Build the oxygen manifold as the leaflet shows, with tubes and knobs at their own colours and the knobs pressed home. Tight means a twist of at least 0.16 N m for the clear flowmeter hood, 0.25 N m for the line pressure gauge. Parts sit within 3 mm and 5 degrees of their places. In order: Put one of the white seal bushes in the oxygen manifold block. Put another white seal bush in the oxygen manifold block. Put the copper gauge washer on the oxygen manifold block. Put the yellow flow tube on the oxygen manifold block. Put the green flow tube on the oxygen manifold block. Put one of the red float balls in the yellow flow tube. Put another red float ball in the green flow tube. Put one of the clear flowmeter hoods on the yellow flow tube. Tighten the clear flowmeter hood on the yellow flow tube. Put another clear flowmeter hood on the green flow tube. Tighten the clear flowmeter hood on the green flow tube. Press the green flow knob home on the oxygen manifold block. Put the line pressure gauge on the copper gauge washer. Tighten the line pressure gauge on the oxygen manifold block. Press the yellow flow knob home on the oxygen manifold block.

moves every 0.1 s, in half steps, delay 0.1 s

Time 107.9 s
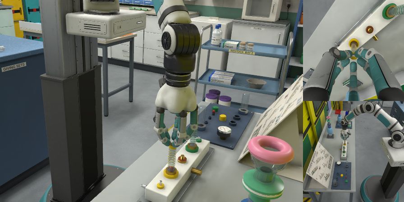C522 R518592414500600500580500441019t500483647i517495647m510514646r490514647l483495647e484464486

hold
R506486519491494496500t500498500i502499500m501502500r499501500l499499500
R514474539481490492500r499502500l498499500
R525472566475490487500
R532482586472490485500
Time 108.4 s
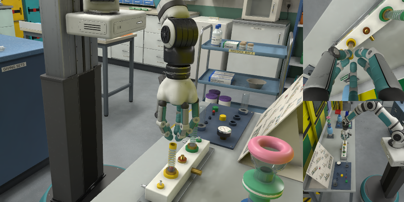C522 R520589419504599491583491445022t500481647i518494647m511515646r489515647l482494647e484458490

R537492597471490482500
R539496601472488480500
R539500601473488479500
R540500599473488476500
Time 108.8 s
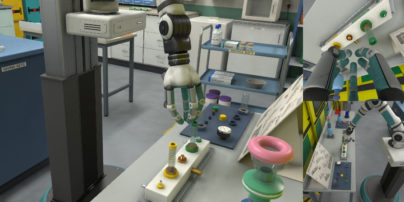C522 R529587440519594471584469456023t500481647i518494647m511516646r489516647l481494647e485444503

R540502599474490474500
R544504601478488475500
R540506599485488480500
R540508596493486485500
